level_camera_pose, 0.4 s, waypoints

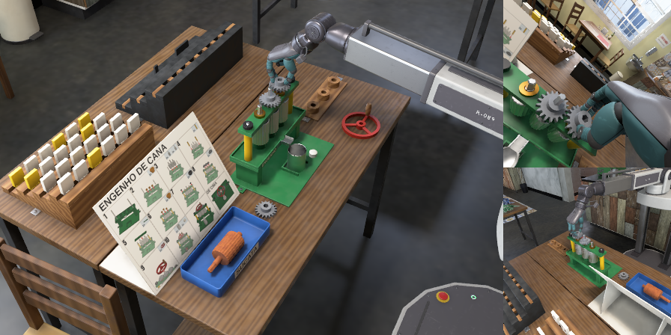R 81 1050 1433, 2 100 2, -88 1 48, 23, tips 15 28 121, 23 66 122, 6 65 123, -8 28 64, -17 31 56. Base. Camera 1324, 0 70 71, 100 0 0
R520763608502600502412501548023t500500500i500500500m500500500r500500500l500500500 B500500500

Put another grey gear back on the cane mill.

R520765608502600502415500552008t502524491i499490498m500486494r500500499l501500501
